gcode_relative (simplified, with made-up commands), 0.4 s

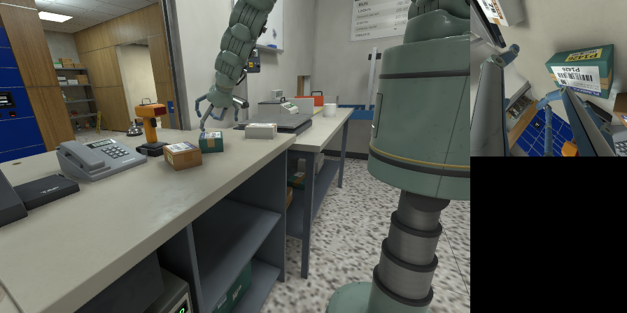R 692 69 1025, 62 -41 -67, 58 81 4, 129, tips 0 -101 191, -31 10 166, 33 45 191, -33 45 191, -95 -31 192. Camera 135 767 1167, 52 -79 -32, -84 -53 -6

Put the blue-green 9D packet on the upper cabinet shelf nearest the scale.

G91 G1 X-5.6 Y48.4 Z-5.3 A1.1 B4.7 C-5.4 S128.2
M100 (index) -2.3 0.1 -5.0
